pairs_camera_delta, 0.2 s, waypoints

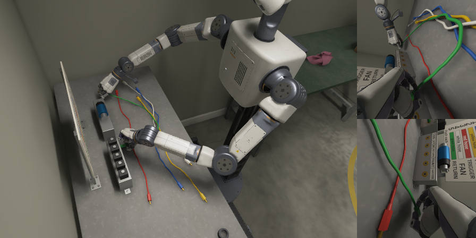R -438 -145 1379, -72 34 61, -20 74 -64, 3, tips 18 33 107, 19 58 108, 7 44 64, -10 41 57, -21 40 52. L -258 129 1162, -54 68 49, 41 72 -56, 0, tips 18 -36 105, 19 -52 107, 7 -45 63, -10 -42 56, -22 -42 51. Base. Camera 1026, 9 -64 -76

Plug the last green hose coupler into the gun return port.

R: position x=+43 y=-17 z=-20 rotation rx=-0.2 ry=+1.0 rz=-7.8 grip=-2 thumb thumb_x=+1 thumb_y=+8 thumb_z=-4 index index_x=+1 index_y=-9 index_z=-5 middle middle_x=+0 middle_y=+0 middle_z=+0 ring ring_x=+0 ring_y=+1 ring_z=-1 little little_x=+0 little_y=+1 little_z=-1 | L: position x=-3 y=+1 z=-3 rotation rx=+0.0 ry=-0.1 rz=+0.0 grip=+1 thumb thumb_x=+2 thumb_y=-19 thumb_z=-11 index index_x=+4 index_y=+18 index_z=-12 middle middle_x=+0 middle_y=+1 middle_z=+1 ring ring_x=+0 ring_y=+0 ring_z=+0 little little_x=+1 little_y=+1 little_z=+0 | base forward=+0 left=+0 turn_left=+0.0
